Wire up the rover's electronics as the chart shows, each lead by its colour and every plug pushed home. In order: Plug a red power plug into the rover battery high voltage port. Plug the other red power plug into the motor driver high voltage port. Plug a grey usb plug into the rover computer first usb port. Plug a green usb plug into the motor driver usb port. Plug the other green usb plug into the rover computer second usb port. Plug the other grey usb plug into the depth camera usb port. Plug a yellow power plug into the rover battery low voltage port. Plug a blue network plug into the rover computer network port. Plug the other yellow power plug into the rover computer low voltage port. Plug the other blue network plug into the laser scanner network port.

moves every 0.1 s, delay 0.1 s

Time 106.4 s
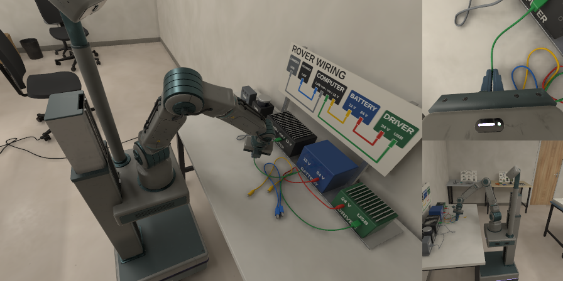C542 R559669422509593536597500476003e485566373

R495480545500510500500
R495488551500512500500
R494492550500513500500
R495500547500515500500
R497510542500518499500
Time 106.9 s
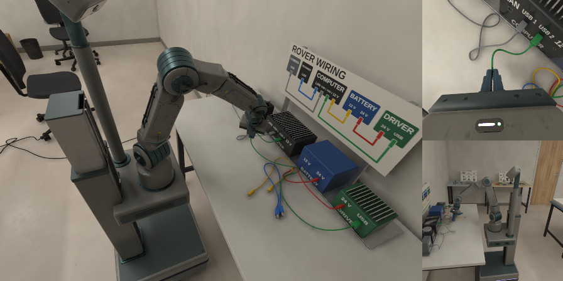C542 R556663446516593533590500456003e483561389

R499520534500520499500
R499526526500520499500
R500527520501519500500
R500523516501516500517
R500514509500510500500
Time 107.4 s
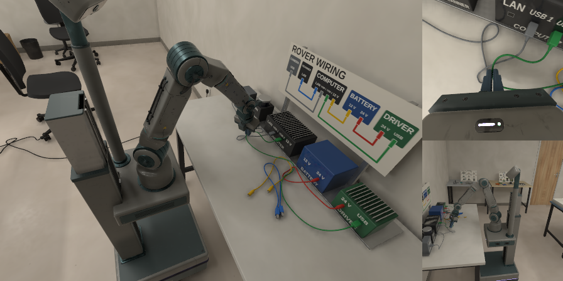C542 R556674459526593527572500431003e487562400

hold
hold
hold
hold
hold
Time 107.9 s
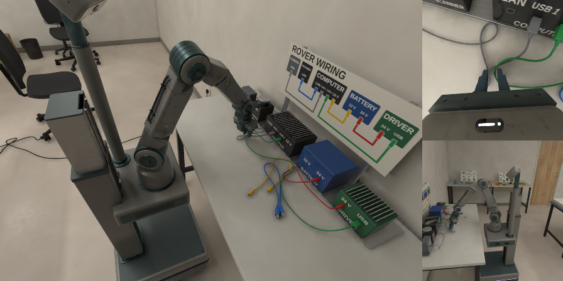C542 R556676461527593526568500427020e489563404

hold
R500499499
R498491497
R495481495
R492469493
R491465491
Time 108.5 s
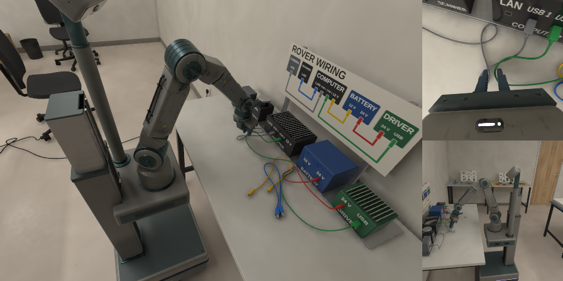C542 R555671459527593526568500427020e486562403

R492468492
R493476494
R496487498
hold
hold
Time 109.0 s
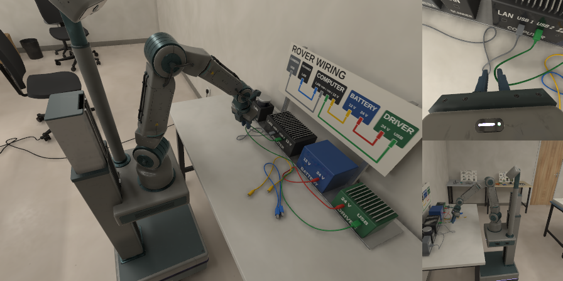C542 R552659456527593526568500427020e472557402

R500500500
R500500499499500500500
R503501497496499497500
R507502496492497494500
R510503493488496490500
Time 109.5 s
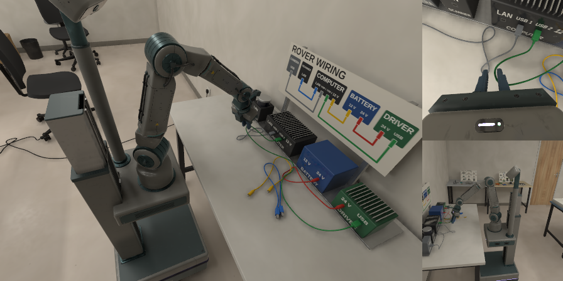C542 R553659455530593521569493428020e473557403

R513504492486495488504
R512503493488496488500
R509502495491497491500
R504501497495498495500
hold
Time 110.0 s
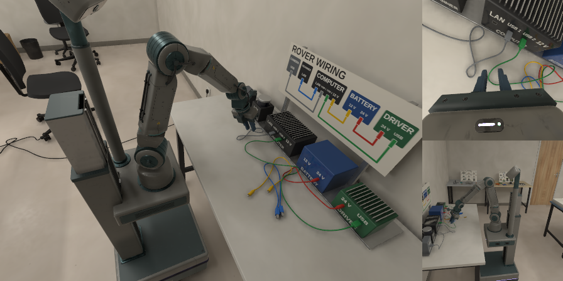C542 R558661452544590507571470436024e473558406

hold
R500499500
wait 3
R501498488500498501500
R501496474501496502500
R502493460503495502500
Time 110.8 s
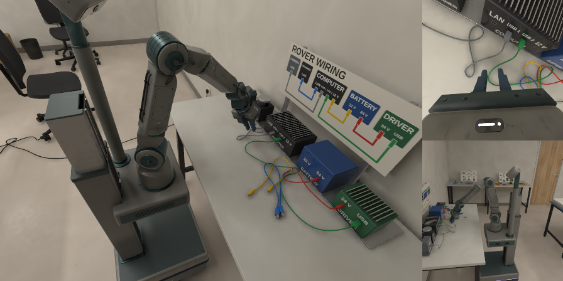C542 R558660449544590507572470438024e471557405

R502493453503493503496
R503493449503492503500
R503494447503492504500
R504496448503492504500
R506498448503492504500
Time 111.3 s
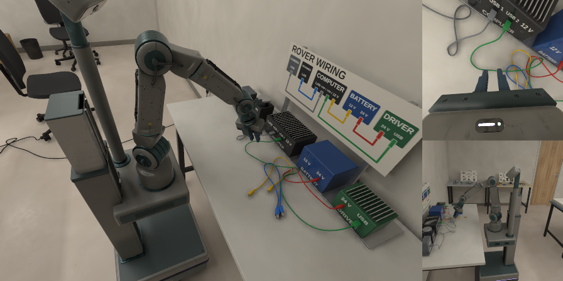C542 R559657424537591517580477445020e464556400

R507502448503491504500
R508504448502491503500
R509506448502492503500e519506473
R509507448502492504500
R509507447502492504500
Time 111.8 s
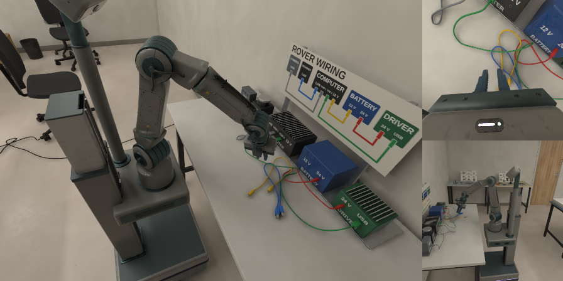C542 R562658398529592526589485457020e472558388

R509507449502492504500
R509508449502493504500
R510509449502493504500
R510511451501493504500
R509513454501493504500
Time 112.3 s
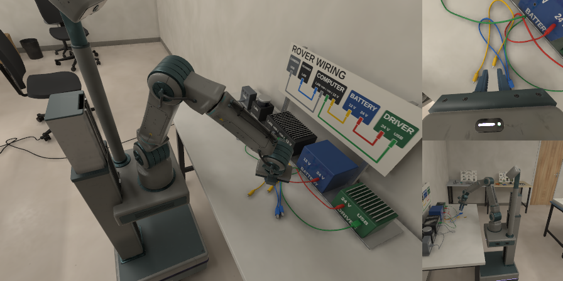C542 R566662374519593533594492468020e481564374

R508517457501493504500
R508519461501493503500
R507518468501494503500
R506514476501496502500
R503508486500498501500
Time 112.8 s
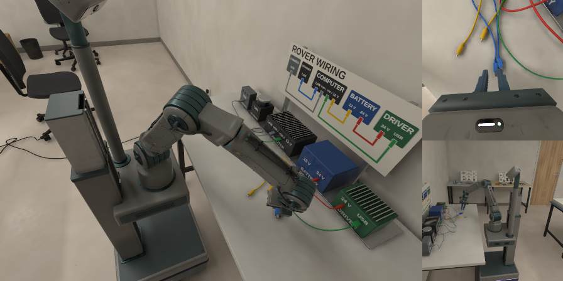C542 R570671351508593537598500480020e493577357

hold
hold
hold
hold
R500507500500501500500
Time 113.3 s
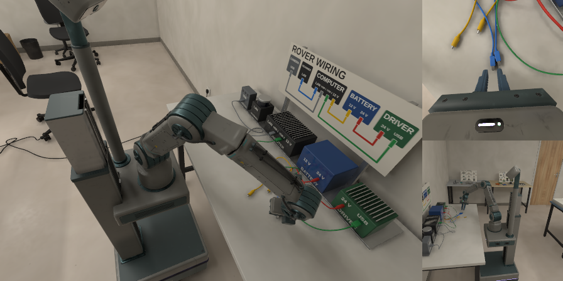C542 R571672349507593537598500481020e494577357

R500515500
R500519500500501500500
R501518500500501500500
R501515501
R500513501
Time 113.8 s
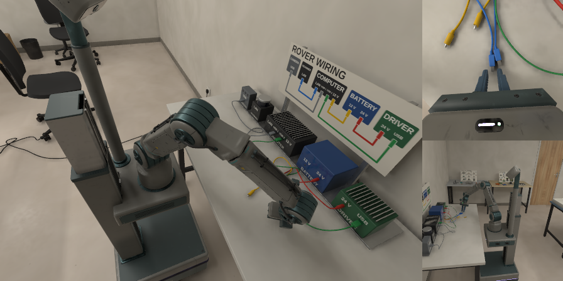C542 R571681349508593537598500479020e496580354

R500507501
hold
hold
R500500501500500500480
hold
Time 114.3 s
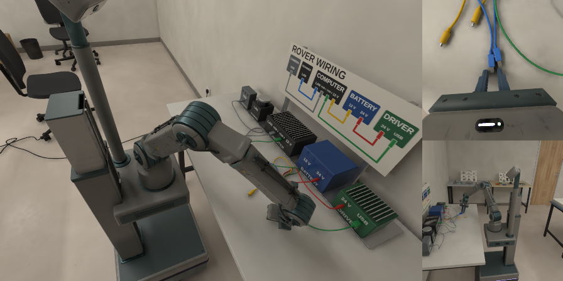C542 R571682349508593537598500479020e496581354

hold
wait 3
R499486501497501500500
R499473503494501501500
R496462507490502502500
R491462509489504503500
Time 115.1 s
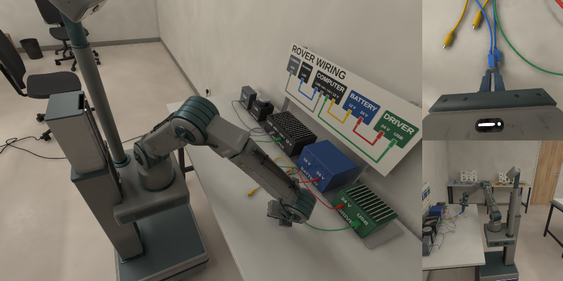C542 R571677350508594533598500479007e495578358

R478469512491509503500
R465480513494514502500
R458491512498517501500
R458499510501517500500
R464512505504513499500
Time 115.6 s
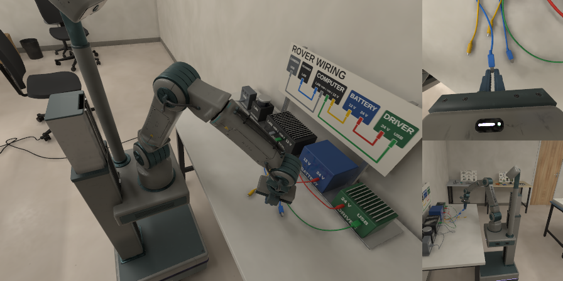C542 R558664356509598519592500461007e482564374

R473523500507509497500
R483531495508504496500
R491533492508502495500
R496530493507500496500
R497524495505500497513
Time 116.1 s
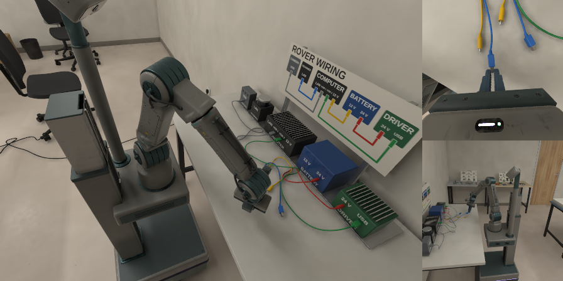C542 R546676356517595528586500448007e477563372

R498514498
hold
hold
R500498499
R499486498
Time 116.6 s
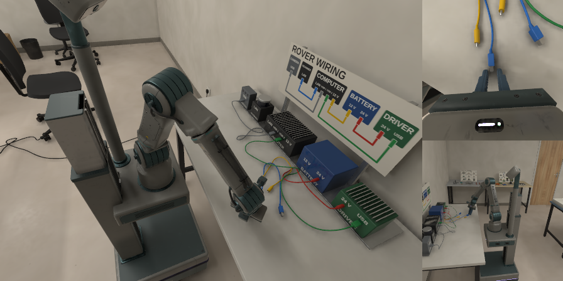C542 R545682354519593532586500448020e478566366

R498473496
R498466496
R498470496
R499481498
hold
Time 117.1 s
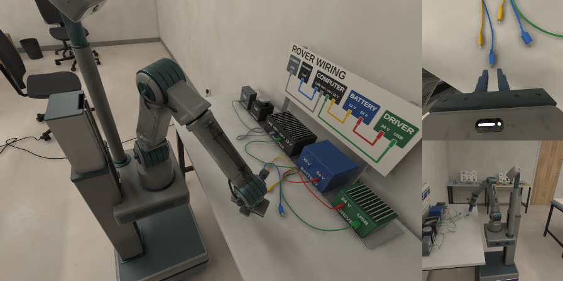C542 R544669353520593532586500448020e473562373

hold
hold
R504500503500509500500
R508500506500520500500
R511500509500530500500
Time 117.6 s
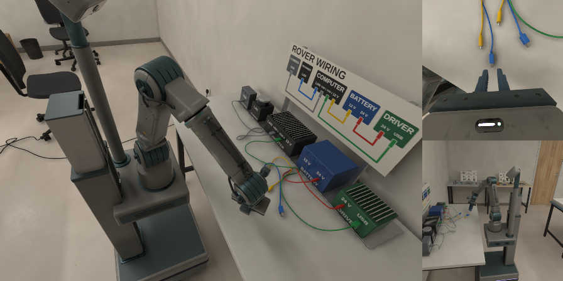C542 R545669353522593530581500441020e472561375

R513500510500535500500
R514500510500538501500
R513500511499539501500
R513500511499539500500
R512499510500538500506
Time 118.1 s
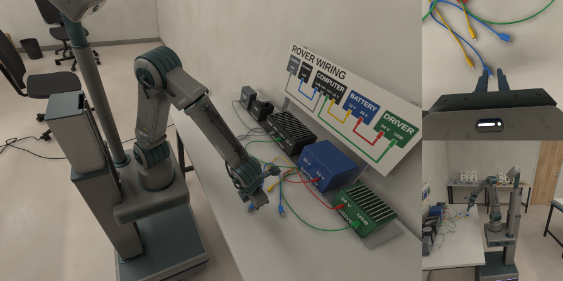C542 R552669358535593511530500405020e471558385

R512499509500537500500
R511500509500535501500
R510500509500534500500
R509500508500534500500
R508500509500534500500
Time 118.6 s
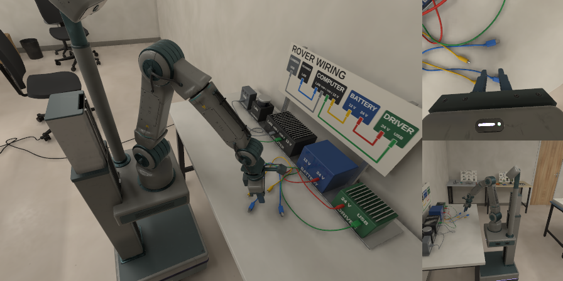C542 R557669363534593489469500405026e473558393

R509501510500535501500
R509501510500537500500
R509501510500539500500
R509501511500540500500
R509502512500539500500e525510512
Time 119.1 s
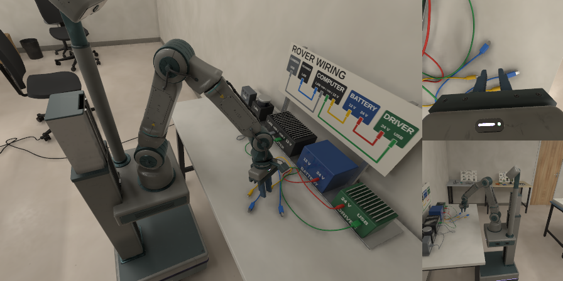C542 R562669368520594471418500442026e483561400

R509503512500539500500
R508503512501539500500
R508504514501539500500
R508504514500539500500
R508505514500539500500
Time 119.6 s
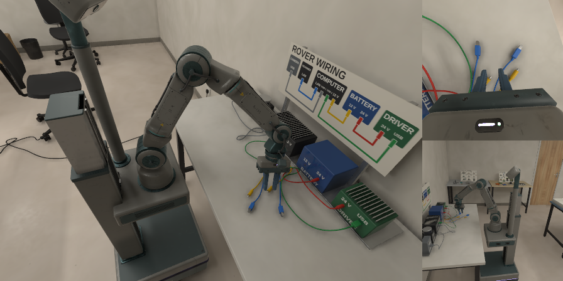C542 R566671375497594466400500508026e497567407

R509505514500539499500
R508505514501536499500
R506504512501530500500
R505503509500521500500
R503502504500511500500
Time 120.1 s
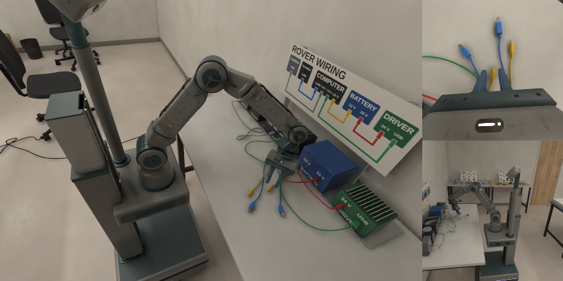C542 R570673381478594474423500564026e508575410

hold
hold
hold
hold
R500509500
R500519500
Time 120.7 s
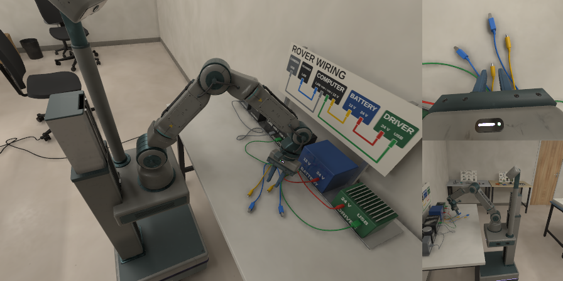C542 R571673382477594475427500568026e509576411

R500523500
R500520500500499500494
R499515500
R499510500
R500504500
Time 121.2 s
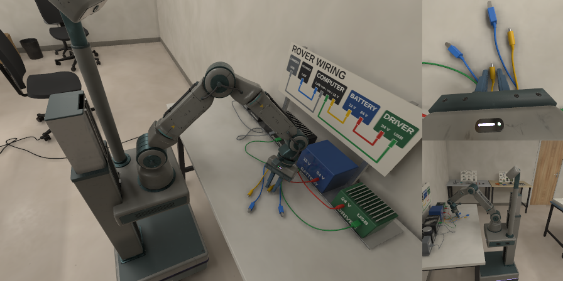C542 R571683382477594475426500567020e512579411

hold
hold
R500502500500500500480
hold
hold
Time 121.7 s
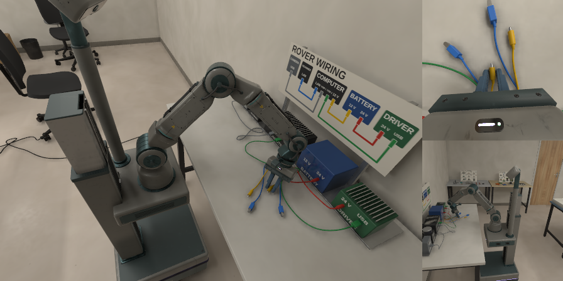C542 R571683382477594475426500568012e512579411

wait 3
R502495500500491500500
R504488501500481500500
R507483503500471500500
R509485505500466500500e485487495
R513488506500463500500
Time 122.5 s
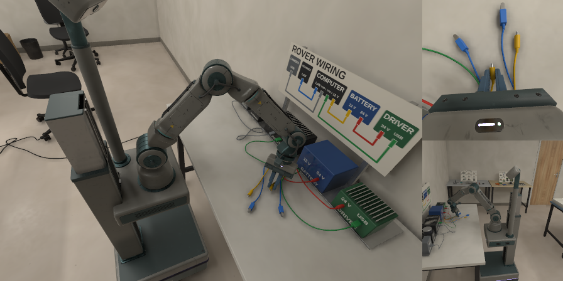C542 R573679383486594469410500543012e507575411

R514491507500462500500
R514494509500462500500
R514495509500462500500
R514495509500462500500
R515495510500462500500
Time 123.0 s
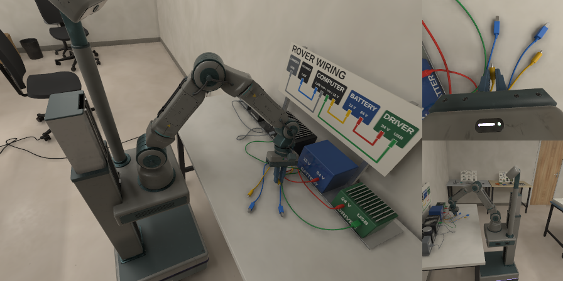C542 R580675387508594467403500477012e502570408

R514495511500462500500
R514495511501462500500
R514495511501463500500
R514495511500463500500
R513495512500462500500
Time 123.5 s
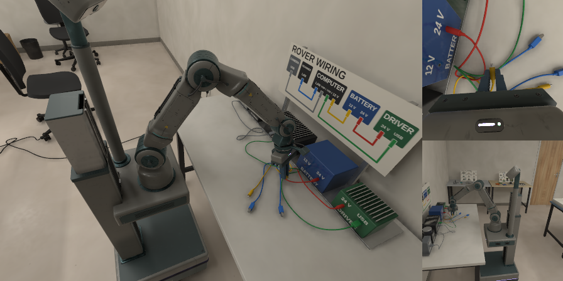C542 R587672392525594477433500426012e499568403

R512495512500461500500
R513496512501462500500e502502471
R513497513501462500500
R515498513501463500500
R516499514500465500500
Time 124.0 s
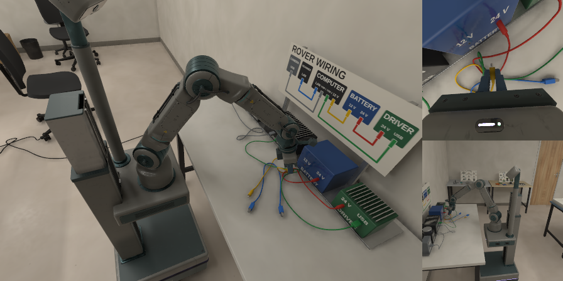C542 R594670398534594500501500400012e500570388

R517504512500472500500
R517507510500480500500
R512506506500489500500
hold
hold
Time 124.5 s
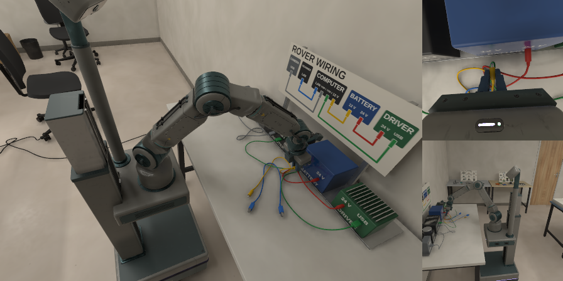C542 R602672403531594512537500407012e506575381

hold
hold
hold
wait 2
R506500502501500499500
R512499504
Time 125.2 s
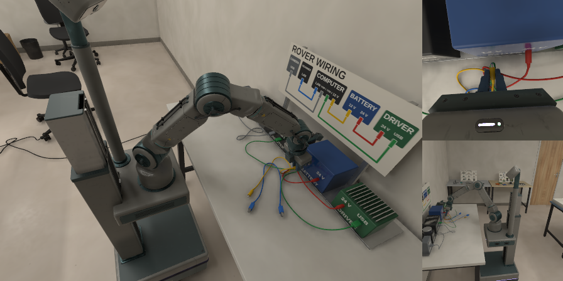C542 R602672403532594512537500407012e507576381

R513500505
R511500504500500499500
R509500503
R509500503
R510499505
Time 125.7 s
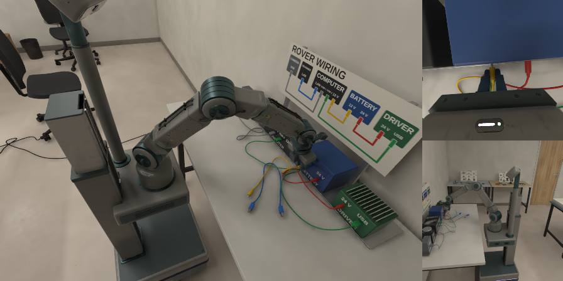C542 R607672405532594513537500407012e510578382

R511499505
R510499505
hold
hold
R503499502
